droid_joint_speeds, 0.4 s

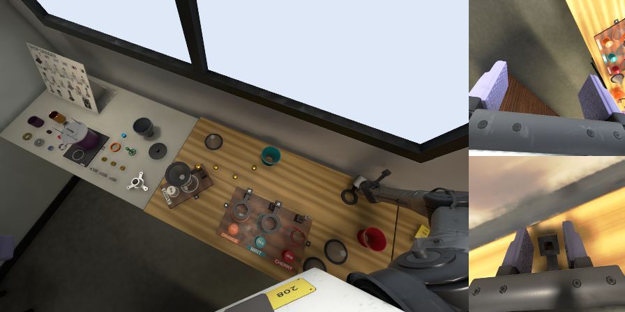R joints 1 61 -70 54 -19 -21 -27, 190 -708 40, 30 -48 -82, -85 -53 0, 41. L joints 9 90 11 133 104 -105 45, 313 410 622, 0 0 -100, 0 -100 0, 94. Torso joints 639. Base. Head -20 69. Camera 212 -19 962, 34 -12 -93, -34 -94 0

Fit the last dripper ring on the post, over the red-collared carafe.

[0.00, -0.14, 0.06, -0.23, -0.13, 0.10, 0.05, 0.57, 0.00, -0.01, 0.00, 0.00, 0.00, -0.01, 0.00, 0.00, 0.000, 0.000, 0.000, 0.000, 0.00, 0.00]
